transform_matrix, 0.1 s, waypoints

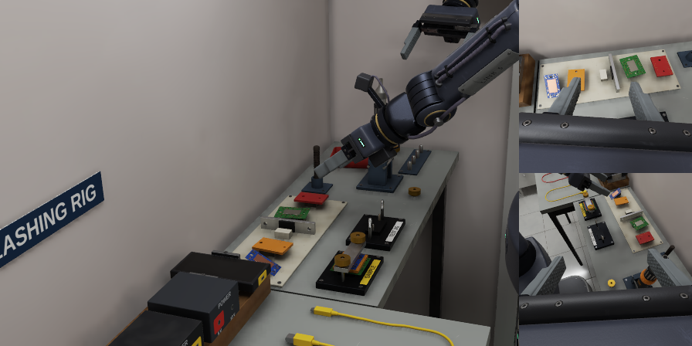R 360 -114 289, 23 78 -59, 96 -27 1, 110. L 463 227 159, 78 -12 -62, -20 -98 -7, 64. Camera 69 1428 619, 38 -86 -35, -92 -39 -5
right matrix: 0.148 0.963 0.227 0.360 0.570 -0.270 0.776 -0.114 0.808 0.014 -0.589 0.289; gripper: 0.110
left matrix: 0.596 -0.202 0.777 0.463 -0.180 -0.977 -0.115 0.227 0.782 -0.071 -0.619 0.159; gripper: 0.064

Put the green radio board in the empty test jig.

right matrix: 0.148 0.963 0.226 0.360 0.570 -0.270 0.776 -0.114 0.808 0.014 -0.588 0.289
left matrix: 0.627 -0.063 0.777 0.505 -0.074 -0.997 -0.022 0.193 0.776 -0.044 -0.630 0.128
